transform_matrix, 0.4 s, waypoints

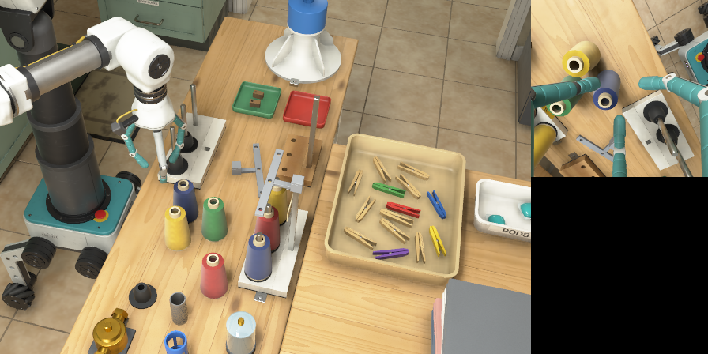R 414 -326 173, -1 2 -100, -46 89 2, 52, tips 0 -32 200, 28 16 200, -28 16 200. Base. Camera 778 -1217 1214, -10 65 -75, 98 19 3
matrix: -0.890 -0.455 -0.008 0.414 -0.455 0.890 0.018 -0.326 -0.001 0.020 -1.000 0.173; gripper: 0.052; thumb: 0.000 -0.032 0.200; index: 0.028 0.016 0.200; middle: -0.028 0.016 0.200
base: 0.000 0.000 0.000

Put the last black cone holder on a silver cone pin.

matrix: -0.890 -0.456 0.001 0.424 -0.456 0.890 0.006 -0.492 -0.003 0.005 -1.000 0.141; gripper: 0.051; middle: -0.027 0.017 0.200
